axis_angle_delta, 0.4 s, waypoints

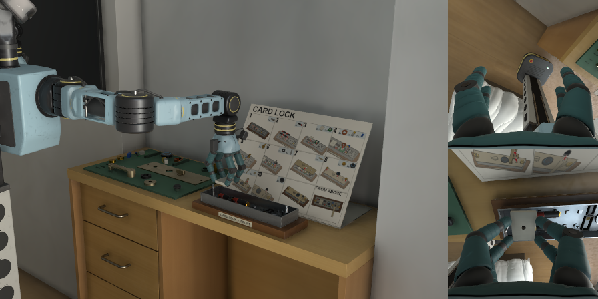R 321 -573 93, 1 0 -100, -19 -98 -1, 36, tips 19 -26 131, 19 27 131, -19 27 131, -19 -26 131. L 298 300 257, 0 0 -100, 39 -92 0, 112, tips 19 66 131, 19 -66 131, -19 -66 131, -19 66 131. Base. Camera -967 -1399 613, 81 52 -27, 54 -84 0

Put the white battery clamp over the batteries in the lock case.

right position: -2.0 -2.5 -2.1; rotation: -0.16 0.04 0.99 3.0; gripper: 2.1; thumb: 0.0 0.2 0.0; index: 0.0 -0.6 -0.1; middle: 0.0 -0.4 -0.1; ring: 0.0 0.4 -0.1
left position: 0.0 0.0 0.0
base: 0.0 0.0 0.0
